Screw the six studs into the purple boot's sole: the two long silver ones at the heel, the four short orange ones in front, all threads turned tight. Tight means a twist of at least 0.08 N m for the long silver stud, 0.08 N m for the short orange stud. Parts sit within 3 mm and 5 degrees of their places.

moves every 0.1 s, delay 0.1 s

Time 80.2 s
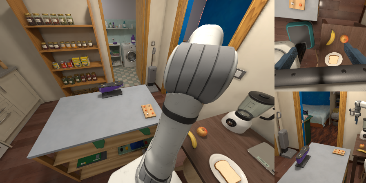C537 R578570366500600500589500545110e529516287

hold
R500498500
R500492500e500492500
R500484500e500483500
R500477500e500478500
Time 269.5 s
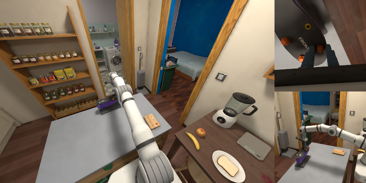C537 R444659445500600500482500598025e481587360

R500500500500441500500
R501499500500445500475
R501499500500465500500
R500499500500486500500
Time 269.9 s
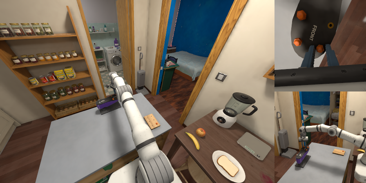C537 R444659445500600500414500552021e481588360

hold
hold
hold
R500500500500525500500
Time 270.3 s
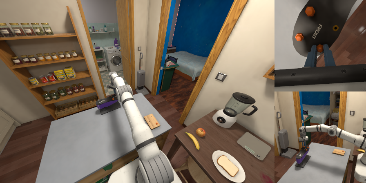C537 R444659445500600500409500541015e481588361

R500500500500550500500
R500500500500561500500
R500500500500561500500
R499500500500561500500
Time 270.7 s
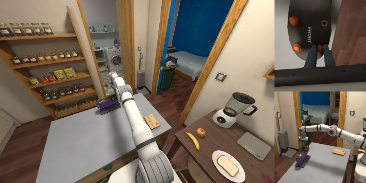C537 R444659445500600500446500584015e481588361

R499500500500561500500
R499500500500562499500
R499500501500562499500
R499500501500561500500
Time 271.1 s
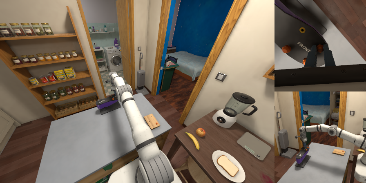C537 R444659445500600500532500595015e481587361

R500500501501561500500
R500500501501561500500
R500500501500561500500
R500500501500562499500
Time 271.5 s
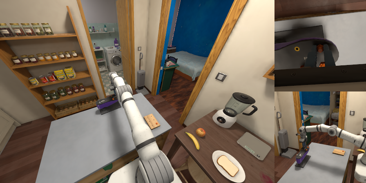C537 R444659445500600500594500535015e481587361

R500500501501562499500
R501500501501561499500
R501500501500561499500
R501500501500561500500
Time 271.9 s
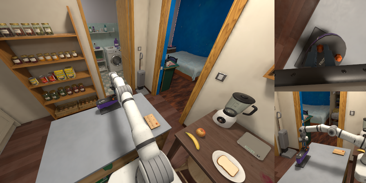C537 R443659445500600500585500448015e481588361

R501500501501562499500
R501500501500562499500
R501500501500561499500
R501500500501561499500
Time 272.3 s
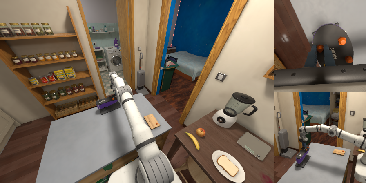C537 R443659445500600499512499401015e481589361

R501500500501559499500
R501500500500549500500
R501500500500536500500
R501500500500523499500
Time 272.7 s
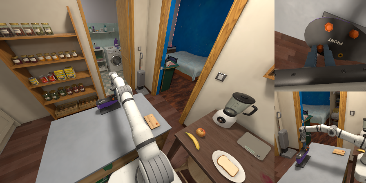C537 R443659445499600500436499424015e481588361

R501500500500514499510
R501500500500507500500
hold
hold
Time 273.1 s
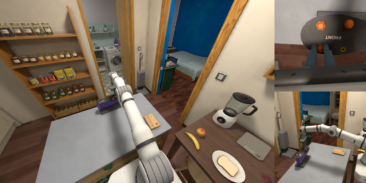C537 R443659445499600500419499442015e481588361

hold
hold
R500499499500496500500
R500499499500477500500
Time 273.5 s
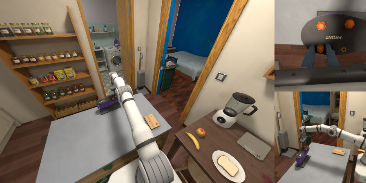C537 R444659445500600500419499441025e481588361

R500500500500456500500
R500500500500445500500
R500500500500443500500
R500499499500443500500
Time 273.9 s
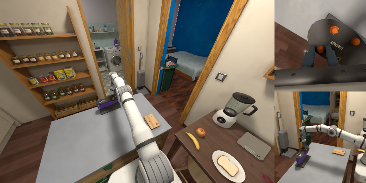C537 R444659445500600500470500405025e481589361

R500499499500443500500
R500500500499442500500
R501500500499442501500
R501500500500443501500
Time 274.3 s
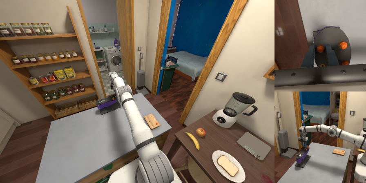C537 R443659445501600500551499414025e481589361

R501499500500443500500
R500499499500443500500
R499500500500443500500
R500500500500443500500
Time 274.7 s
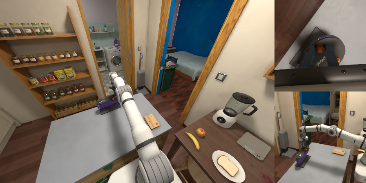C537 R444659445500600500598500480025e481588360

R500499500500443500500
R500499500500443500500
R500499500500443501500
R500500500500443500500
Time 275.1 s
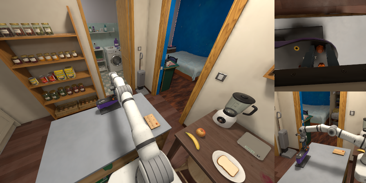C537 R444659445500600501580499559025e481588360

R501500500500443500500
R500500499499443500500
R500499499500447500475
R500500500500466500500
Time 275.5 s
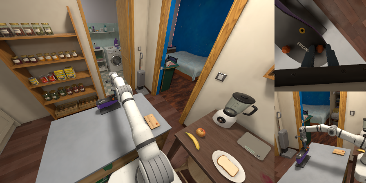C537 R444659445500600500510500599025e481588360

R500499500500487500500
hold
hold
hold
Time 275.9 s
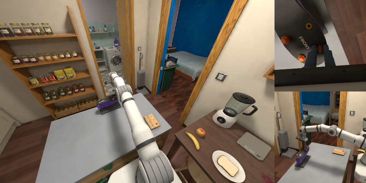C537 R444659445500600500490500599015e481588360

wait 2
R500500500500523500500
R500500500500546500500
R500500500500555500500
R500499501500556500500
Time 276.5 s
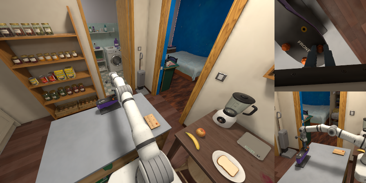C537 R444659445500600500522500597015e481588361

R500499501500556499500
R500499501500556499500
R500499501501556500500
R500499501501556500500
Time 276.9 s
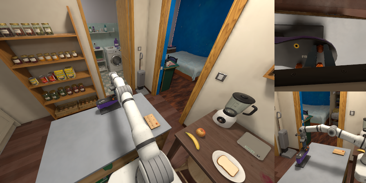C537 R444659445500600500586500550015e481589361

R501499501501556499500
R501499501500557499500
R501499500500557500500
R501499500501556500500
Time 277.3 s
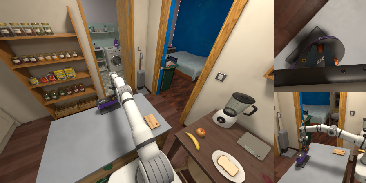C537 R444659445500600500596499471015e481589361

R501499500501556499500
R501499500500556499500
R501499500500556499500
R501499500500556499500
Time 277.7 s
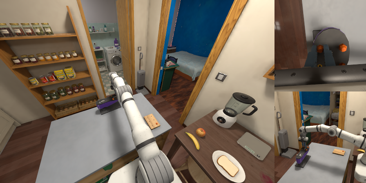C537 R444659445500600500544500410015e481588361

R501499500500550500500
R501499500500543500500
R501499500500536499500
R501499500500530499500
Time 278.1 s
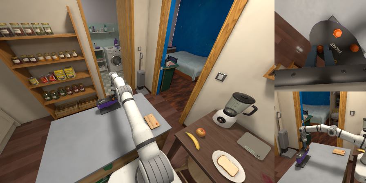C537 R444659445500600499472499404015e481588361

R501499500500523499500
R501499500500516500500
R501499500500509500500
hold
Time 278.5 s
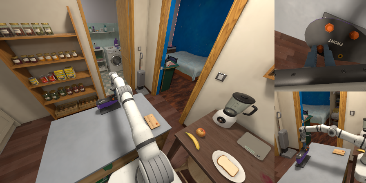C537 R444659445500600499442499419015e481589361

hold
R500499500501501500510
hold
hold
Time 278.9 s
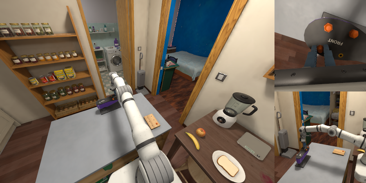C537 R444659445500600500439499420015e481588361

hold
hold
hold
R500491500
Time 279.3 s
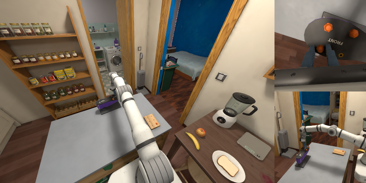C537 R444659445500600500439500421025e481588361

R502482499500499500500
R509475494500492500500
R518476487499485500500
R531482478499479500500
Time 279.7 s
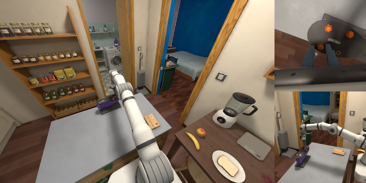C537 R446652443500600500445500416025e482583359

R542490471500475500500
R550496465500472500500
R554502461500471500500
R556507460500471499500
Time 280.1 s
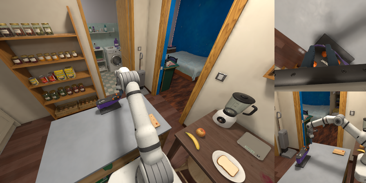C537 R464648431500600500480500402025e491559351

R556510461499471499500
R555511461499470500500
R555513461499470500500
R555514461499470500500
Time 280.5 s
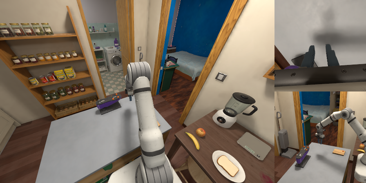C537 R488653415500600500523500403025e503543340

R554516462500470499500
R554518462500470499500
R554518462500470500500
R553519463499470500500
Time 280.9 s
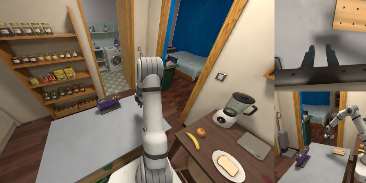C537 R511660399500600501562500422025e514536334

R553521463499470499500
R552524464500470499500
R551525465500471500500
R546527468500472500500
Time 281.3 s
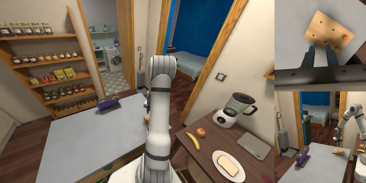C537 R534670383500600501589500455025e526534331

R538527473500475499500
R525524482500480499500
R514519491500486500500
R506511496499492500500
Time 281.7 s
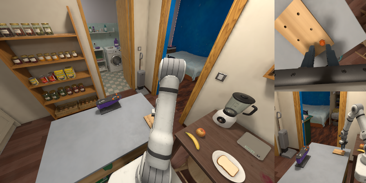C537 R547680374500600501599500487025e536537334

hold
R500500500
hold
R500501500
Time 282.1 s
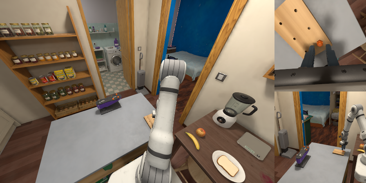C537 R549682373500600500600500492025e538539335

R500505500
R500510500
R500513501500501500500
R500513500
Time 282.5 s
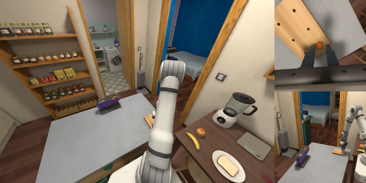C537 R549685373500600500600500491025e538540337

R500511500
R500507500
R500504500
hold
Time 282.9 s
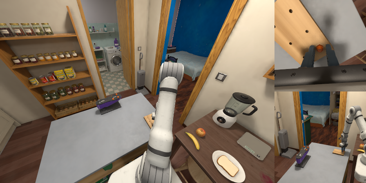C537 R548689373500600500600500491025e539544340

hold
R500499500501500500475
hold
hold
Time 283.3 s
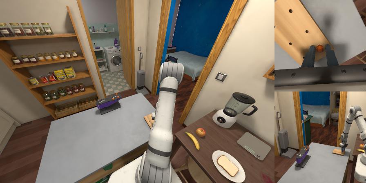C537 R548689373500600501600500491019e539544341

hold
hold
hold
R500490500
R498480501500498500500
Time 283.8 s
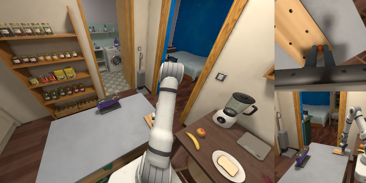C537 R548689373500600501600500491015e539544340

R488470506500489500500
R476465513499478500500
R462463523499467500500
R451466528500459500500
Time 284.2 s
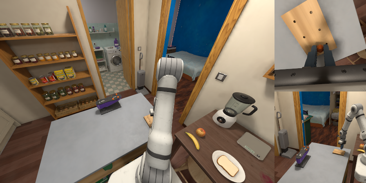C537 R541676377500600500599500513015e534537334

R445470531500455500500
R443473532500455500500
R443476533500455501500
R442478533500455501500
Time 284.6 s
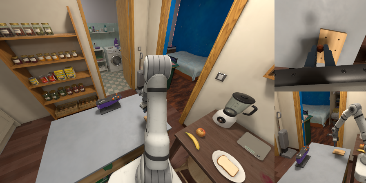C537 R518663390501600500571499570015e520533330

R442480534500456501500
R441482534500456501500
R441483534500455501500
R441484534500455500500
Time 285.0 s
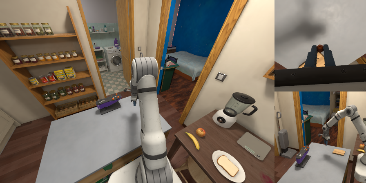C537 R493655404500600500513500599015e509536333

R440486535500455500500
R440488535500455501500
R440490535500456501500
R440491535501456501500
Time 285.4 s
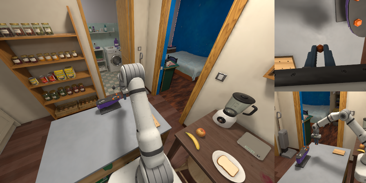C537 R468649419501600499449501586015e497545340

R439494535501455501500
R440498534501456501500
R447504531500460501500
R455509526500465501500
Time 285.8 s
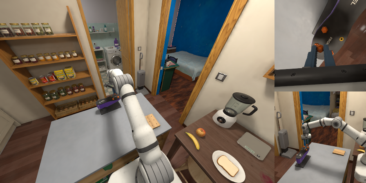C537 R442646433500600500407500538015e483563350

R470514518501473501500
R484516510501481501500
R494511504500489501500
hold
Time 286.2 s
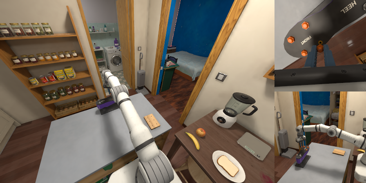C537 R431652439500600500400500503015e475585357

hold
R501499500
hold
R501504500
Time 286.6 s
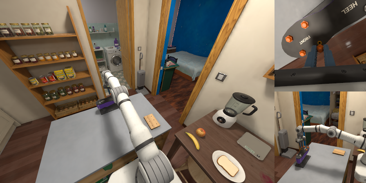C537 R431652439499600500400499501015e474588357

R501508499
R501510499
R501510499
R501509499
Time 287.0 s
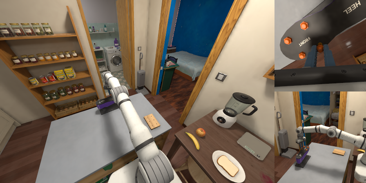C537 R431656439500600500400500501015e475587357

R500507500
R500504500
R500503500
hold
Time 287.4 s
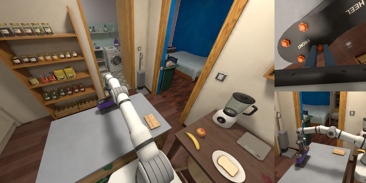C537 R431658439500600500400500501015e474588358

hold
R500501500500525500500
R500501500500550499500
R500501500500560499500
R500501500500561499500
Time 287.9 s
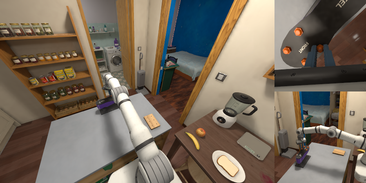C537 R431658439500600500406500535015e474588358

R500501500501562499500
R500501500501561499500
R500501500500561500500
R500501500500561500500
